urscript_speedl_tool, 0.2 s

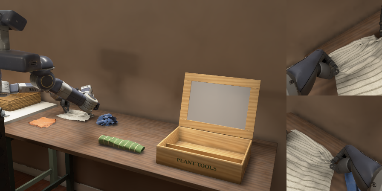R -374 676 2071, -20 98 10, 43 -1 90, 0, tips 15 37 125, 17 52 126, 6 45 63, -10 43 57, -22 42 52. L -566 696 2159, 19 98 -8, -49 2 -87, 0, tips 16 -36 125, 17 -51 125, 7 -45 63, -10 -43 56, -22 -41 51. Base. Camera 1538, 1 25 97, 100 -2 0

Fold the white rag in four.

speedl(in_tool([0.006, -0.002, -0.026, 0.00, 0.00, 0.00]), a=5) # right
rq_move(255) # right
set_thumb([0.000, 0.000, 0.000]) # right
set_index([0.000, 0.000, 0.000]) # right
set_middle([0.000, 0.000, 0.000]) # right
set_ring([0.000, 0.000, 0.000]) # right
set_little([0.000, 0.000, 0.000]) # right
speedl(in_tool([0.012, -0.002, -0.054, 0.00, 0.00, 0.00]), a=5) # left
rq_move(255) # left
set_thumb([0.000, 0.000, 0.000]) # left
set_index([0.000, 0.000, 0.000]) # left
set_middle([0.000, 0.000, 0.000]) # left
set_ring([0.000, 0.000, 0.000]) # left
set_little([0.000, 0.000, 0.000]) # left
set_base([0.000, 0.000, 0.00])
